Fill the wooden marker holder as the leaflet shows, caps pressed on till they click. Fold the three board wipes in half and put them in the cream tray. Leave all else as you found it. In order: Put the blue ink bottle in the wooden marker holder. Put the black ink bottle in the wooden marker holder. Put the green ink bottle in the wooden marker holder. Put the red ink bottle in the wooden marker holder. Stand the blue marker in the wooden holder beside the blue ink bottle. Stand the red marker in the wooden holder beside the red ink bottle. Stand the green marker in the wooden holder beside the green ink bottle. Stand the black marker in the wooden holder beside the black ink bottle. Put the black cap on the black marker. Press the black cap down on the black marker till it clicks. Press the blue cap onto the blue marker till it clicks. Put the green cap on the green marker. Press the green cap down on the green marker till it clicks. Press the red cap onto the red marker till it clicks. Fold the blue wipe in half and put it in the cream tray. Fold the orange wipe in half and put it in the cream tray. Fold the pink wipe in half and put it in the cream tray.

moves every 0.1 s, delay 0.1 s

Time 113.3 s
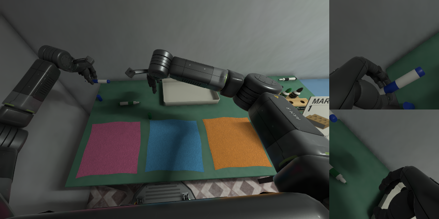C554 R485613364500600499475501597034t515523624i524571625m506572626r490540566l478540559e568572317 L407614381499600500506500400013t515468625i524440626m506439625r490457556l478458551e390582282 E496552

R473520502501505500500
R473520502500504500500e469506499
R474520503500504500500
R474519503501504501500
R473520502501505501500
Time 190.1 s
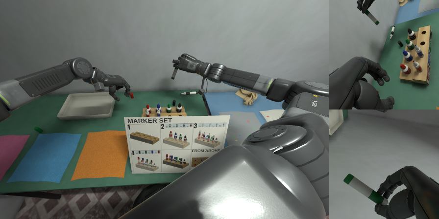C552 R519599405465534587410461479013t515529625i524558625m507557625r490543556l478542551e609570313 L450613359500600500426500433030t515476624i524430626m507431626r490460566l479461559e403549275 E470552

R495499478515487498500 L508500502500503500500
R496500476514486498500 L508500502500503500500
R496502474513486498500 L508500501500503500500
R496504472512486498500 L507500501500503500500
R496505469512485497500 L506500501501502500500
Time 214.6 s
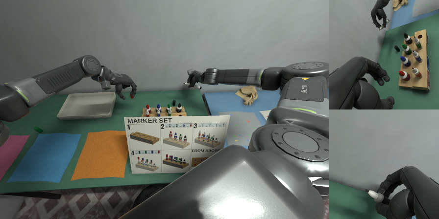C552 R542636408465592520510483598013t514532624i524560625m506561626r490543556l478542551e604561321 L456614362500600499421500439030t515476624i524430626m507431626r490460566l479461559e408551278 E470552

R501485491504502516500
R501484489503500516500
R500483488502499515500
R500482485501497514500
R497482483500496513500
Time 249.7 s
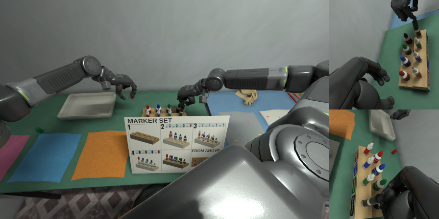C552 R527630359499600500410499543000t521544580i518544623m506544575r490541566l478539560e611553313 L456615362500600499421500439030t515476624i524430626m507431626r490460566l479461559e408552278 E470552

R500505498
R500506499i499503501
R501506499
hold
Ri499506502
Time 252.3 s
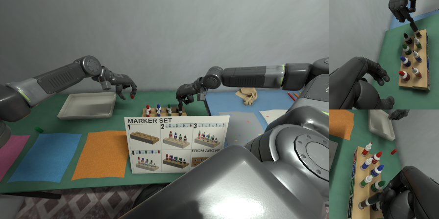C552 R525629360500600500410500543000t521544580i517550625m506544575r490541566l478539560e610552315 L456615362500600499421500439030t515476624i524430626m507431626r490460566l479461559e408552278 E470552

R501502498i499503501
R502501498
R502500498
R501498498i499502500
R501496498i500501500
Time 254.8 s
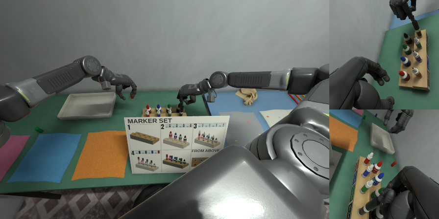C552 R525629360482598501406483530000t521544580i517548624m506544575r490541566l478539560e613553311 L456615362500600499421500439030t515476624i524430626m507431626r490460566l479461559e408552278 E470552

R499499499500499503500
R499499498500499502500
hold
hold
R499499499
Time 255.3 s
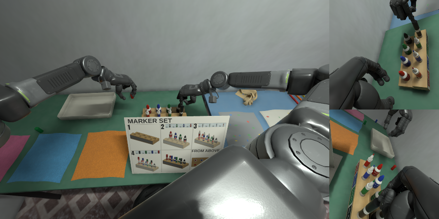C552 R525629359479598500406480529000t521544580i517548624m506544575r490541566l478539560e613554311 L456615362500600499421500439030t515476624i524430626m507431626r490460566l479461559e408552278 E470552

R499500499
R499501498
R500501498
R500501498
hold
R499501499
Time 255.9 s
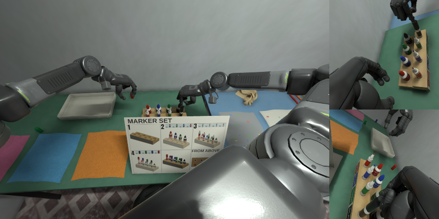C552 R525630359479598500406480529000t521544580i517548624m506544575r490541566l478539560e613554312 L456615362500600499421500439030t515476624i524430626m507431626r490460566l479461559e408552278 E470552

R499502499
R500502499
R500503498
hold
R500504498
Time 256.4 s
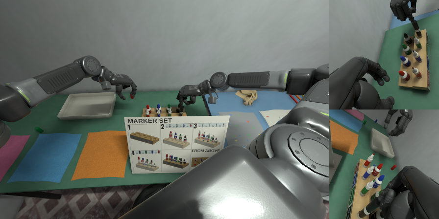C552 R525630360479598501406479529000t521544580i517548624m506544575r490541566l478539560e612554312 L456615362500600499421500439030t515476624i524430626m507431626r490460566l479461559e408552278 E470552

R501505498i500498499
hold
R501505498i500499500
R501506498i500501500
R502507498i500501500
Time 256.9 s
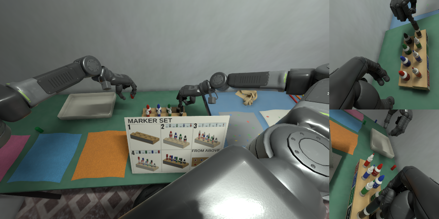C552 R524630360478598501407479529000t521544580i517549625m506544575r490541566l478539560e612554313 L456615362500600499421500439030t515476624i524430626m507431626r490460566l479461559e408552279 E470552

R502508497i500498499
Ri500501500
R502509497i501495498
R502510498i501494498
Ri501493498
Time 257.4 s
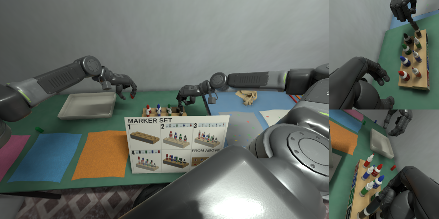C552 R524630361478597501407478529000t521544580i517551625m506544575r490541566l478539560e612554313 L456615362500600500421500439030t515476624i524430626m507431626r490460566l479461559e408552279 E470552

R502511497
R503512497i501494498
R503513497i501496498
Ri501495498
hold
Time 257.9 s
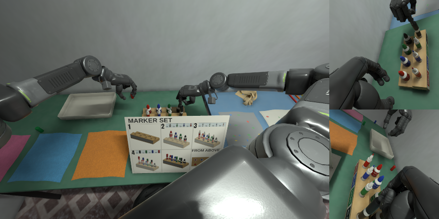C552 R524630361477597501407478529000t521544580i518547624m506544575r490541566l478539560e612554313 L456615362500600500421500439030t515476624i524430626m507431626r490460566l479461559e408552279 E470552

Ri500497499
Ri501496498
Ri501495498
Ri501494498
R504513497
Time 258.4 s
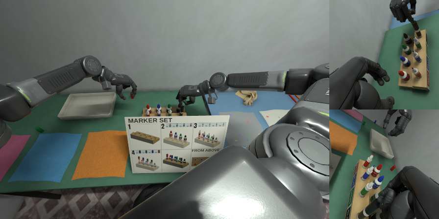C552 R524631361477597501407478529000t521544580i518544623m506544575r490541566l478539560e612554314 L457615362500600500421500439030t515476624i524430626m507431626r490460566l479461559e409552279 E470552

Ri501494497
R505513497i501494497
hold
R505513497i500497498
R506513497
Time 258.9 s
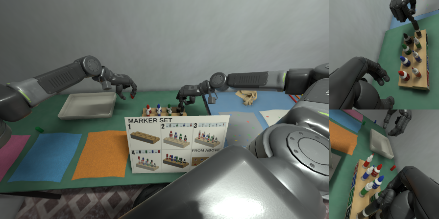C552 R524631361477597501407478529000t521544580i518541622m506544575r490541566l478539560e612554313 L457615362500600500421500439030t515476624i524430626m507431626r490460566l479461559e409552279 E470552

hold
hold
R506513497
hold
R506514497i500497499
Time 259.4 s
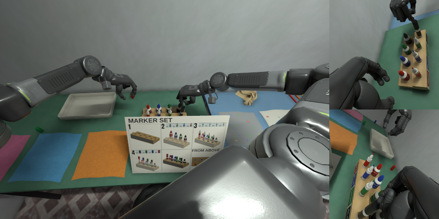C552 R525631361478597501407478529000t521544580i518541621m506544575r490541566l478539560e613554313 L457615362500600500421500439030t515476624i524430626m507431626r490460566l479461559e409552279 E470552

hold
R506514497i501496498
hold
R506514497
Ri500498499
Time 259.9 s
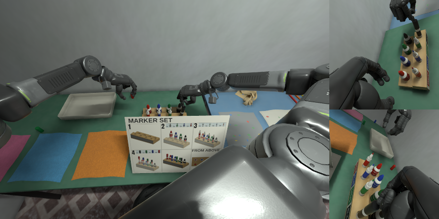C552 R525631361478597501407478529000t521544580i519539620m506544575r490541566l478539560e613554313 L457615362500600500421500439030t515476624i524430626m507431626r490460566l479461559e409552279 E470552

Ri500498499
hold
R505513496i500499500
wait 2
R505512497
R505510497i499500500
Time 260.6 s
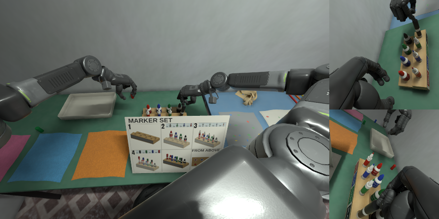C552 R526631361478598501407479529000t521544580i519537620m506544575r490541566l478539560e613554313 L457615362500600500421500439030t515476624i524430626m507431626r490460566l479461559e409552279 E470552

R504507497
R504503497i500501500
R503499497i499501500
R502495498500500498500
R499491497500501497500
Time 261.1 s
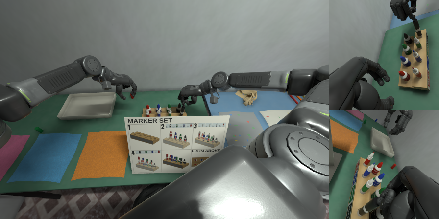C552 R526630360480598500406480529000t521544580i519540621m506544575r490541566l478539560e613554311 L456615362500600499421500439030t515476624i524430626m507431626r490460566l479461559e408552278 E470552

R497489497500501495500i499503502
R496490496500502493500i499506503
R496491497500502491500i499506503
R496492498500503491500i499505502
R497493499500503492500
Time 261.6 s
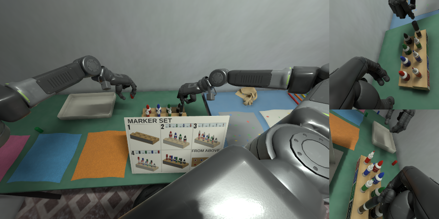C552 R526626359491600500406492532000t521544580i517547624m506544575r490541566l478539560e613553312 L456615362500600500421500439030t515476624i524430626m507431626r490460566l479461559e408552278 E470552

R498494498500503493500
R498494498500502493500
R498495498500501495500
R499496499500501497500
hold
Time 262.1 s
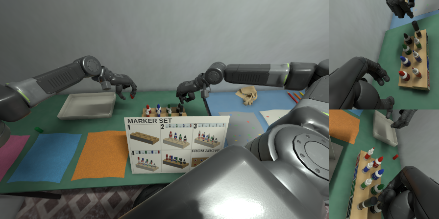C552 R525624359501600500406501535000t521544580i517548625m506544575r490541566l478539560e611552314 L456615362500600499421500439030t515476624i524430626m507431626r490460566l479461559e408552278 E470552

R499498498500500499500
R499499498
hold
hold
Rt500500502i500503501
Rt499498518i499517504m500501511
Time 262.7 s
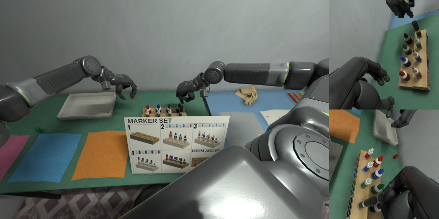C552 R525624359501600500406501535000t521544581i517548625m506544575r490541566l478539560e611552314 L456615362500600499421500439030t515476624i524430626m507431626r490460566l479461559e408552278 E470552

Rt496481538i501537504m499512532
Rt495458541i502544501m499541547l501500500
Rt495448526i505537498m500555539
Ri506526496m502550519
Rt499481498i505516496m502528503
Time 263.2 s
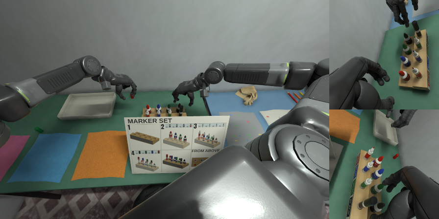C552 R525624359501600500406501535085t515495625i521597627m505594626r490541566l478539560e611552314 L456615362500600499421500439030t515476624i524430626m507431626r490460566l479461559e408552278 E470552

Rt500493498m501512499
hold
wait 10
Rt500509501i500492501m500495500
Rt500514501i500487501m500490500
Rt500515501i500486501m500488500
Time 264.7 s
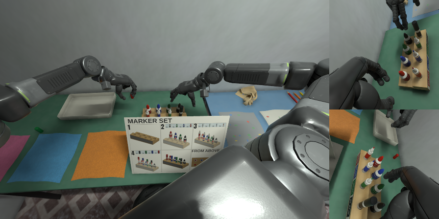C552 R525624359501600500406501535094t516493624i524601625m506604625r490541566l478539560e611552314 L456615362500600499421500439030t515476624i524430626m507431626r490460566l479461559e408552278 E470552

Rt499513500i500488500m500488500
Rt499513500i500488500m500488500
Rt500514500i500489500m500488500
Rt500514500i500488500m500488500
Rt500511500i500488500m500488500
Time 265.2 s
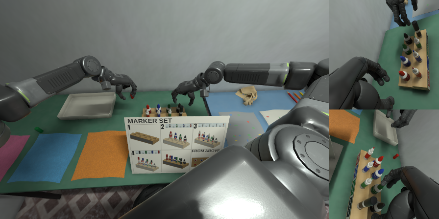C552 R525624359501600500406501535053t515514624i524581626m506584625r490541566l478539560e611552314 L456615362500600499421500439030t515476624i524430626m507431626r490460566l479461559e408552278 E470552

Rt500508500i500490500m500488500
Rt500502500m500495500
Rt500502500m500495500
Rt500503499i500497499m500498499l501500499
Rt500499500i500499500m500499500
Rt500503500i500498500m500499500
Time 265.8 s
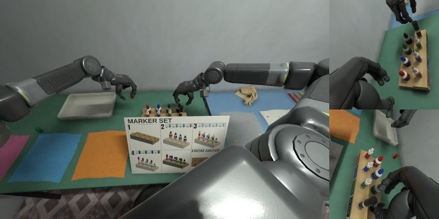C552 R525624359501600500406501535029t515525624i524568625m506571625r490541566l479539559e611552314 L456615362500600499421500439030t515476624i524430626m507431626r490460566l479461559e408552278 E470552

R500500498t501509498i499496499m500496499r500500498l500500498
R499501498t501500500i500501500m500500501r500499500l500500501
R499502498t500498500m500499500r500500501l500500501
R499503499
R500503499
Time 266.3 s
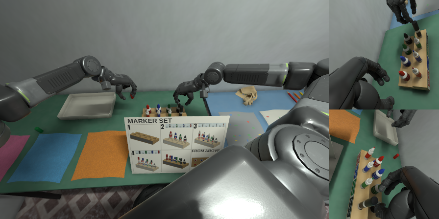C552 R525625359501600500406501535029t515525624i524569625m506569625r490540566l479539560e611552314 L456615362500600499421500439030t515476624i524430626m507431626r490460566l479461559e408552278 E470552

R500503499
R500503498
R499503498
R499503499
R499503499
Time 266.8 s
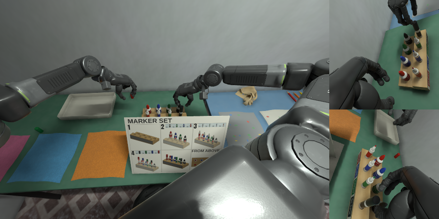C552 R525627359501600500406501535029t515525624i524569625m506569625r490540566l479539560e610553315 L456615362500600499421500439030t515476624i524430626m507431626r490460566l479461559e408552278 E470552

R500503499
R500503498
R499503498
R499503498
R499503498
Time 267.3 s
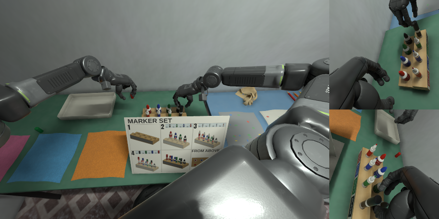C552 R525630359501600500406501535029t515525624i524569625m506569625r490540566l479539560e610553315 L456615362500600499421500439030t515476624i524430626m507431626r490460566l479461559e408552278 E470552

R500503498
R499503498
R499503499
R499503499
R499503499
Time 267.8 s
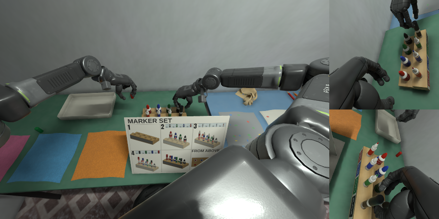C552 R525632359501600500406501535029t515525624i524569625m506569625r490540566l479539560e609553316 L456615362500600499421500439030t515476624i524430626m507431626r490460566l479461559e408552278 E470552

R499503499
R500503498
R500503498
R500503498
R499502499
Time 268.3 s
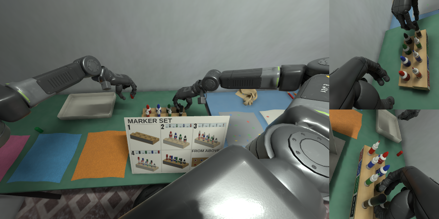C552 R525634359501600500406501535029t515525624i524569625m506569625r490540566l479539560e609554317 L456615362500600499421500439030t515476624i524430626m507431626r490460566l479461559e408552278 E470552

hold
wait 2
R500499498t500503500i500496500m500496500
Rt500504500i500495500
Ri500495500m500496500
Rt500503500i500495500m500495500
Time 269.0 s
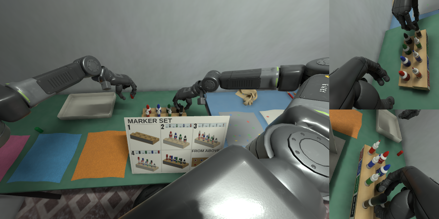C552 R525634359501600500406501535023t515528624i524566625m506566625r490540566l479539560e608554317 L456615362500600499421500439030t515476624i524430626m507431626r490460566l479461559e408552278 E470552

R499499499t500503500i500495500
Rt500503500i500495500m500495500
Rt500503500i500495500m500495500
Rt500499500i500499500m500495500
Rt500501500i500499500m500500499
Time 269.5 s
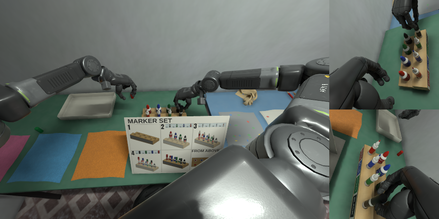C552 R525635359501600500406501535015t515530624i524560626m506560625r490540566l479539560e608554317 L456615362500600499421500439030t515476624i524430626m507431626r490460566l479461559e408552278 E470552

Rt500506499i499497499m500499499r500500499l500500499
Rt500509498i499496499r500500497l500500497
Rm500498499l501500497
Rt501508498i499495498m500496499r500500497
Rr500500497l501501498
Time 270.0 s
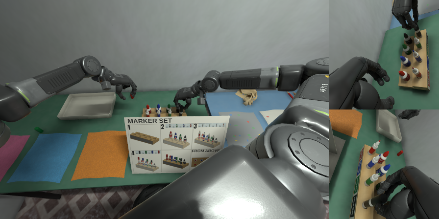C552 R525635359501600500406501535013t515531624i524559626m506560625r490540564l479539557e608554317 L456615362500600499421500439030t515476624i524430626m507431626r490460566l479461559e408552278 E470552

Rl500500498
Rr500500497l500500498
Rt501508498r500500497l500500498
Rl500501498
Rt501509498m499496498r500501497l500501498
R500498498l500501498
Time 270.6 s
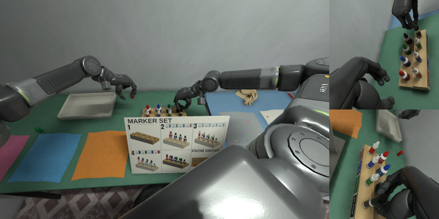C552 R525635359501600500406501535013t515531624i523559625m506560625r490540559l479540553e608554317 L456615362500600499421500439030t515476624i524430626m507431626r490460566l479461559e408552278 E470552

R500497498l500501498
R499496499i499495499r500501499
R499495499
R499495499t502510497r499501499
Rr499501499
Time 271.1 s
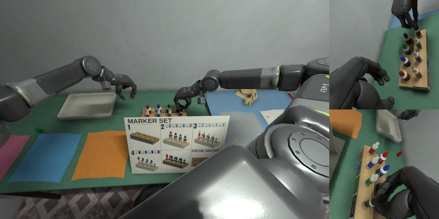C552 R525633359501600500406501535013t515531624i523559626m506559625r490542557l478541551e609554316 L456615362500600499421500439030t515476624i524430626m507431626r490460566l479461559e408552278 E470552

R500496499i499494498m500496498
R500496498t501510497m500495498r500501499
hold
hold
hold
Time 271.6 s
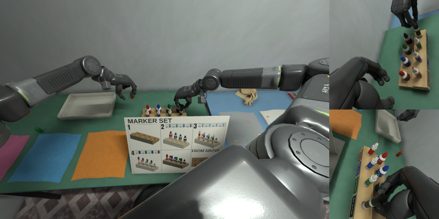C552 R525632359501600500406501535012t515532624i523559626m506559625r490543556l478541551e609554316 L456615362500600499421500439030t515476624i524430626m507431626r490460566l479461559e408552278 E470552

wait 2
R499500499
hold
R500501499
R500502498
R500502498
R499502499
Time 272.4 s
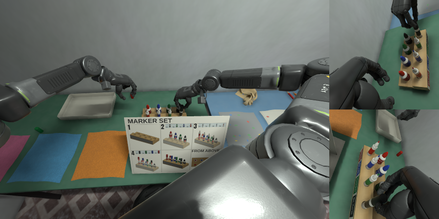C552 R525634359501600500406501535012t515532624i523559626m506559625r490543556l478541551e609554316 L456615362500600499421500439030t515476624i524430626m507431626r490460566l479461559e408552278 E470552

R499501499
hold
R500499498
hold
hold
hold
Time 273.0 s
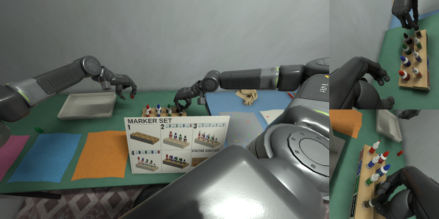C552 R525634359501600500406501535012t515532624i523559626m506559625r490543556l478541551e608554317 L456615362500600499421500439030t515476624i524430626m507431626r490460566l479461559e408552278 E470552

Rt500506499i500497499m500497499
Rt500501500i500499500m500499500
Rt500499500i500501500m500501500
Rt500499500i500502500m500502500
Rt500498500i500503500m500502500
Rt500498500i500503500m500503500
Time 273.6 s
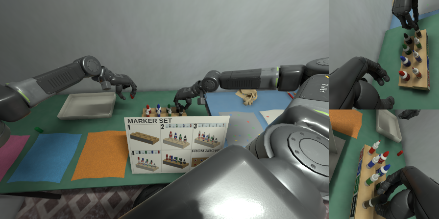C552 R525634359501600500406501535017t515529625i524561626m506561625r490543556l478541551e608554317 L456615362500600499421500439030t515476624i524430626m507431626r490460566l479461559e408552278 E470552

Rt500493500i500509500m500508500r500499502l500499502
Rt500494500i500509500m500508500r500499504l501497503
Rt500496500r500497505l501498505
Rr500499506l500499503
Rr500500504l500500502
